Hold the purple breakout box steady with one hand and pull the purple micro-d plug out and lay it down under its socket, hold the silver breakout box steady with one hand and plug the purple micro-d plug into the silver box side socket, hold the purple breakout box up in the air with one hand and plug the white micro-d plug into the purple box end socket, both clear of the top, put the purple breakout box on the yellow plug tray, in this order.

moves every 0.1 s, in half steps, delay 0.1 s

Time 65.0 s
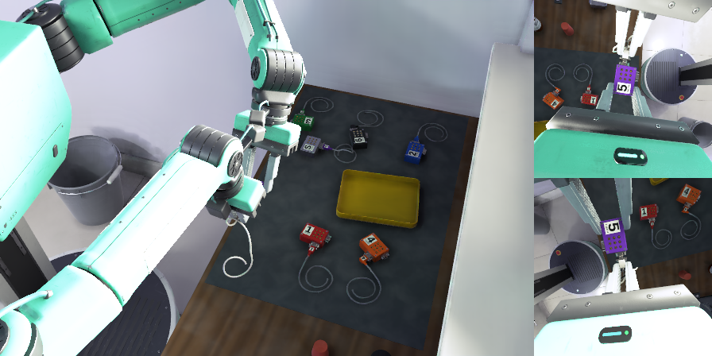C548 R482692402511596524590501457010e427638309 L489693419479589459410499544034e474640530

R502498511503500498500 L492498491497502499500
R502496513 L491496489
R503496515
L492498488
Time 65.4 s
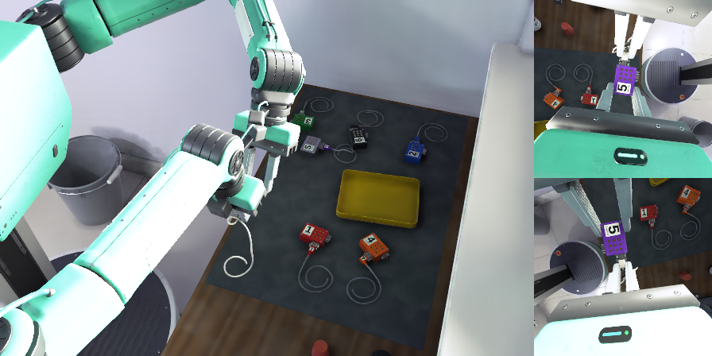C548 R482692402511596524590501457010e428638310 L489693418480589459410500544034e474640530

hold
R501498509505500497500
hold
hold
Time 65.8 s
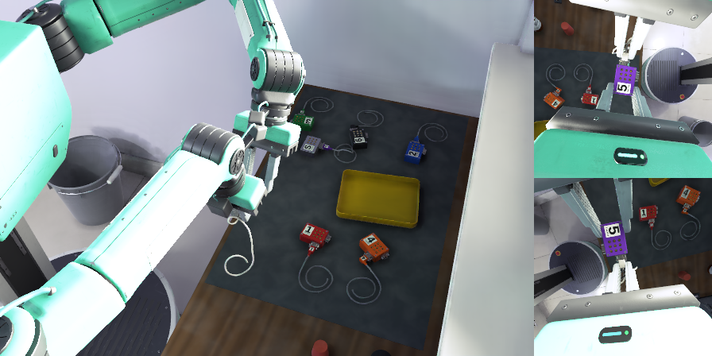C548 R483692402511596524590501457010e428638310 L489693418480589459410500544034e475640530

R498498508503500498500 L493498493
R498498504502500499500 L493498497
R496498501 L496498501498500501500
R496498498500500500500 L499498503
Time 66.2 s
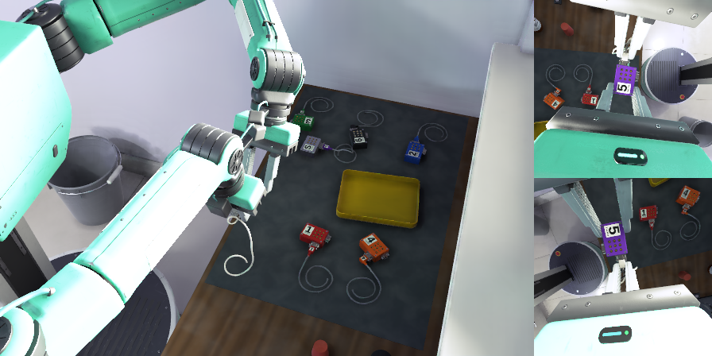C548 R482692402511596525590500457010e427638310 L489693418479589458410500544034e474640530

R497498495
hold
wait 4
R496498498 L499498503
R497498499500500500516 L498498501
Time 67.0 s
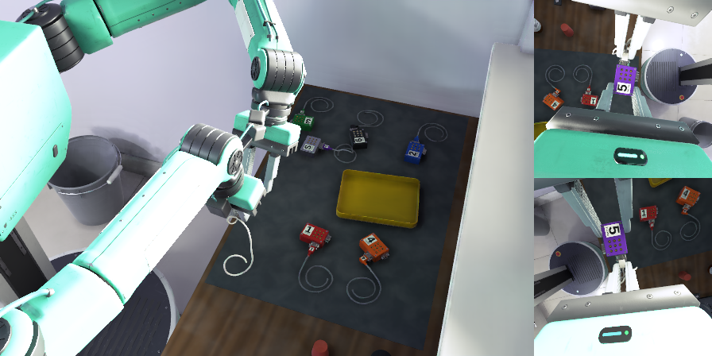C548 R482692402512596525590500457010e427638310 L489693418479588458411500545034e474641530

hold
hold
hold
L500498500
R497496499 L511498509500496500500
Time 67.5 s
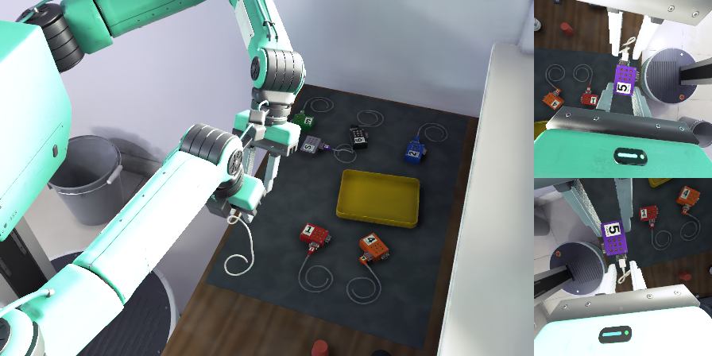C548 R482692402511596525590501457026e427638310 L489693419479589458410500545034e474641530

R496492498 L528496520503490501500
R496488498 L543496529507476500500e494486509
R498486497 L554496531513462501500
R497484495 L565494533516452499500
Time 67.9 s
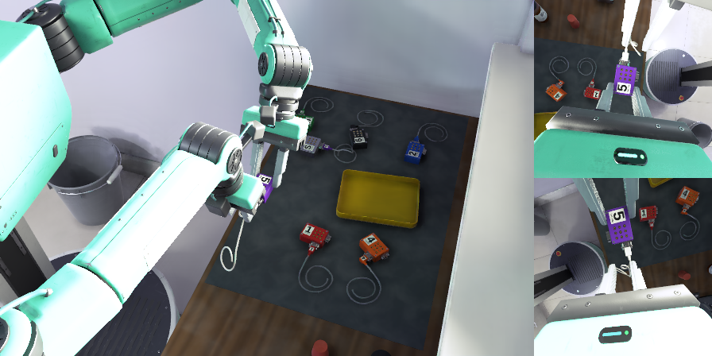C548 R482690402511596525590501457026e427637309 L496693423484590459406498534034e473638532

R496484493 L576494536516444499500
R496482493 L585496537515438497500e497476495
R496480493 L584498536512438497500e499476491
R494480492 L584500533509438496500e501480487
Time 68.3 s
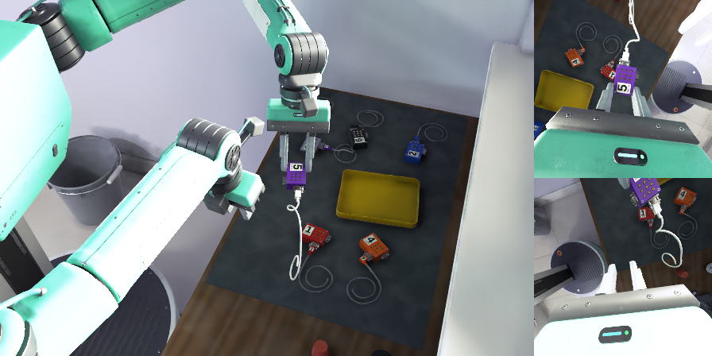C548 R482687401511596525590500457026e426635308 L512692431499594466400497493034e472634532

R494482492 L583504531507438496500e505486482
R494486492 L582512530504438495500e507492481
R496486493 L579518529502438492500
R496488493 L575530530499440491500
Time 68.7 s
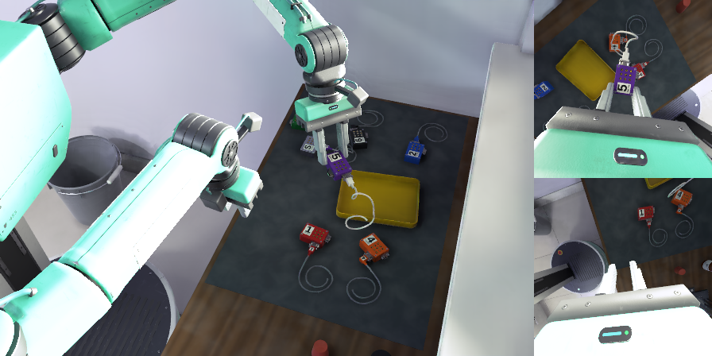C548 R481684400512596525590500457026e425634308 L528694436514595472411500455034e472631530

R494488492 L569540528498440489500
R494488492 L558556526495440489500e513514479
R494490492 L544570523492438488500e511516483
R496492493 L525578519491442487500
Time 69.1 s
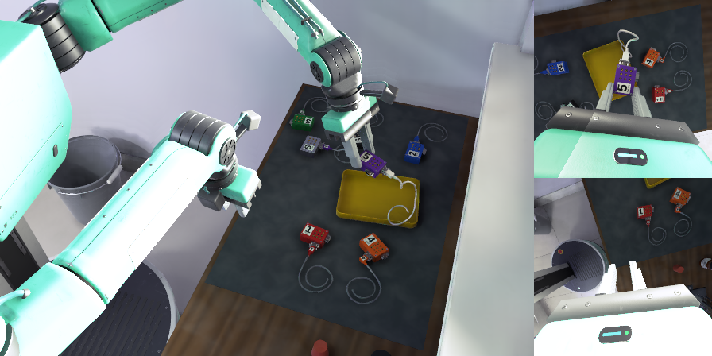C548 R481682398511596525590500457026e424633306 L544704443532593482444504417034e474634527

R496494493 L506576516491448487500
R496494493 L494566509491460489500
R496496493 L489552505493474493500
L488540503496486498500e506514491
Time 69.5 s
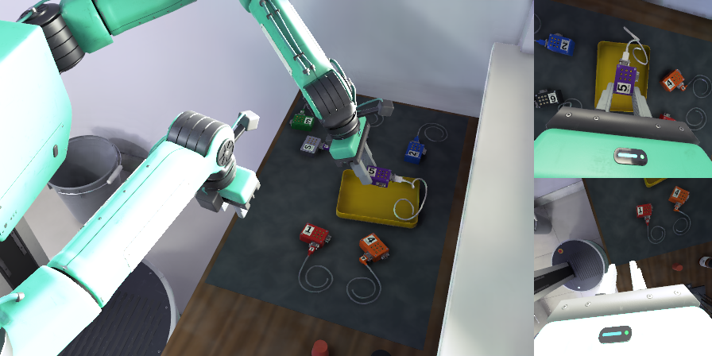C548 R480681397511596525590500457026e423633305 L546719446545589489474501403034e476639526

R496498498 L488530503
R496498498 L491516501
L496506501
hold
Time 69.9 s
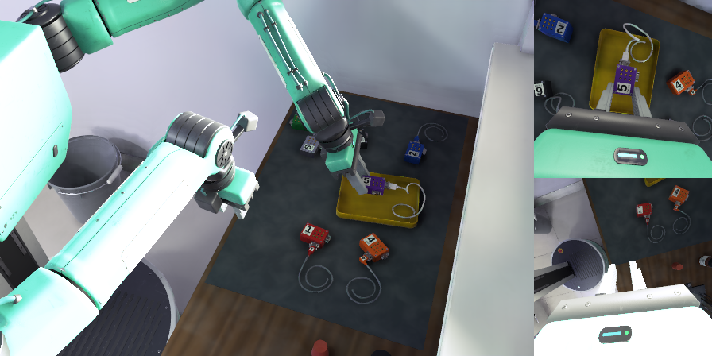C548 R480681396511596525590500457026e422633305 L545725447545589490478500402034e476640526

hold
hold
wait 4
L494512499501500497500
L494528499
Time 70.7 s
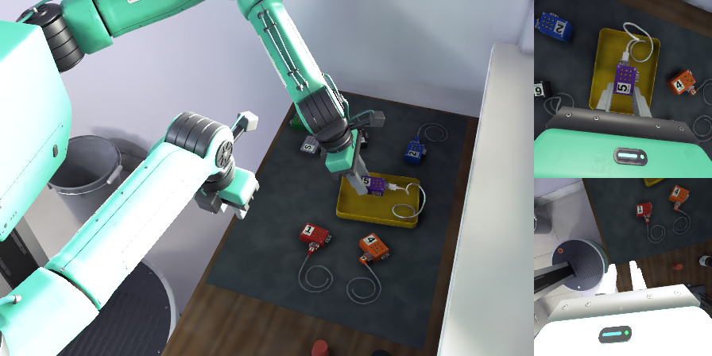C548 R480681396511596525590500457026e422633305 L545725447545588490478500402034e476640526

L494534499
L497526499
L497518499
L497510499
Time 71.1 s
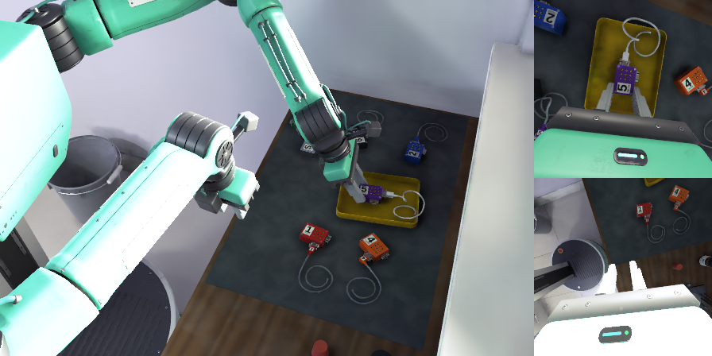C548 R480681396511596525590500457026e422633305 L544732447546588490478501402034e477644525

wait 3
L498502501
L498504501
hold
hold
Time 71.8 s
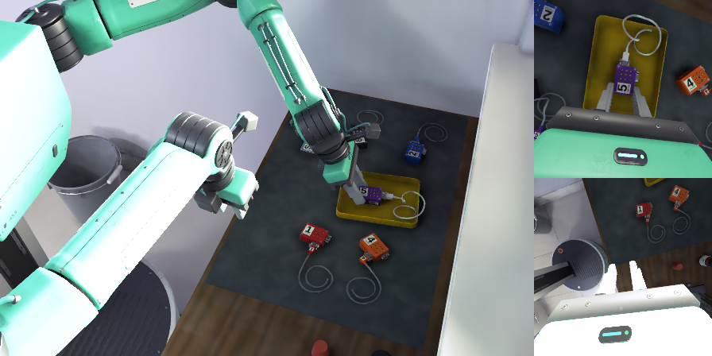C548 R480681396511596525590500457026e422633305 L544733447546588490478500402034e477644525

hold
L498502501500500500520
L498500501
L498498501
R497498499 L499490498
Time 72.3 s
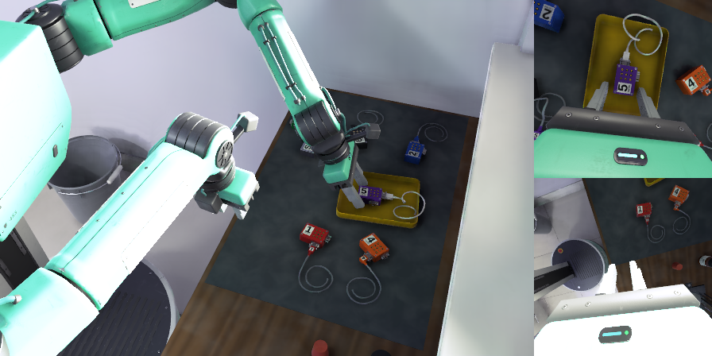C548 R480681396511596525590501457026e422633305 L544733447546588490478500402054e477644525

L497474499
L498454501e497476499
L501428502e493464504
L507412503e492462506
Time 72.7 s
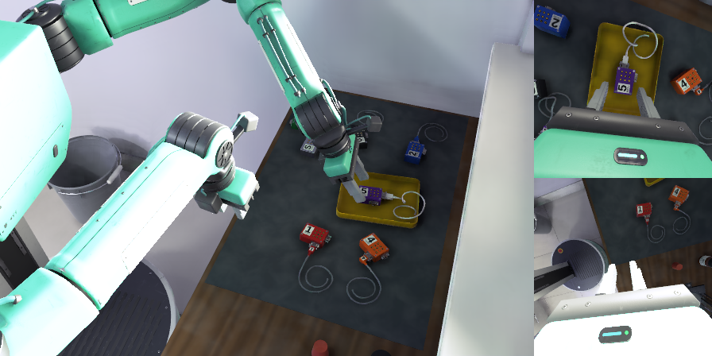C548 R480681396511596525590500457026e422633305 L544727447546588490478500402054e476642526

L509408506e490464507
L510414508
L512426507
L511438505
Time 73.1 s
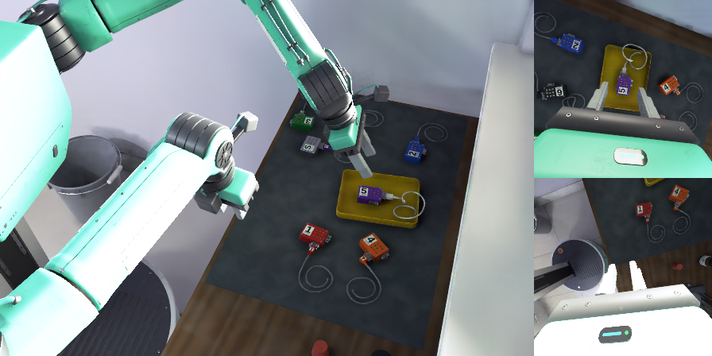C548 R480681396511596525590500457026e422633305 L547709448546588490478500402054e474634529

L508456504
L505468504
hold
L500494500
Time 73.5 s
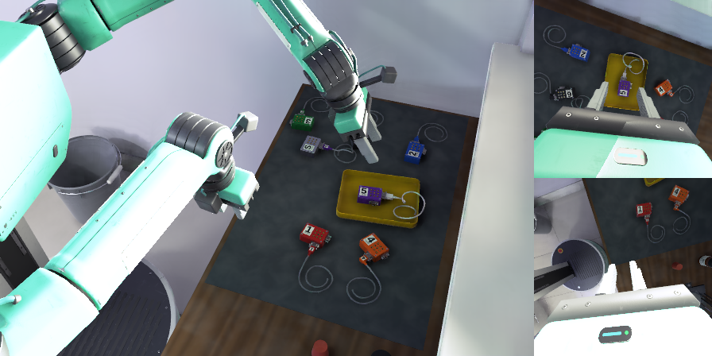C548 R480681396511596525590500457026e422633305 L548700449546588490478500402054e472631530

hold
L497498499
hold
hold
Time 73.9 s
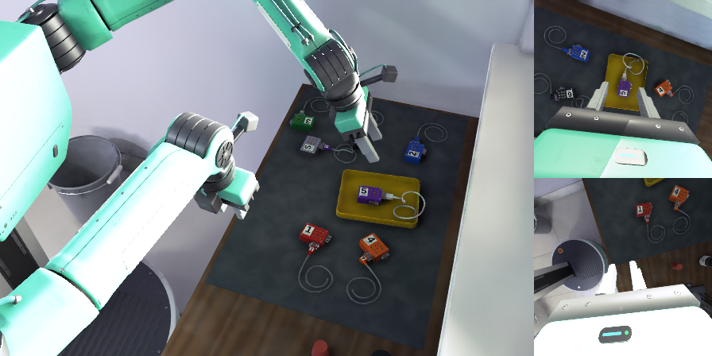C548 R480681396511596525590500457026e422633305 L549700449546588490478500402054e472631530

hold
hold
hold
hold
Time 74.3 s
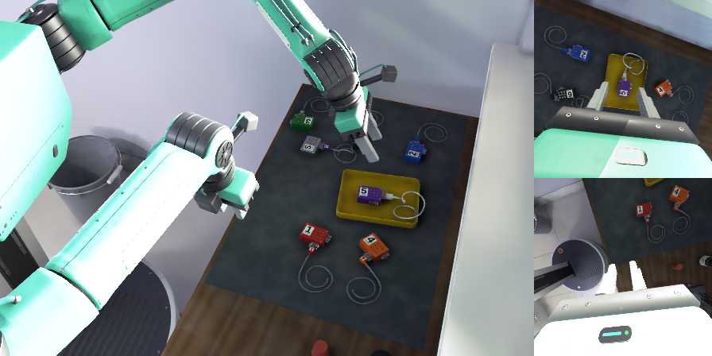C548 R480681396511596525590500457026e422633305 L549700449546588490478500402054e472631530

hold
hold
hold
hold
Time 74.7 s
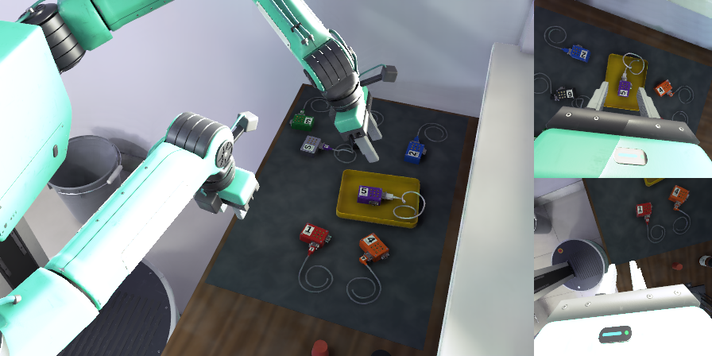C548 R480681396511596525590500457026e422633305 L549700449546588490478500402054e472631530

done
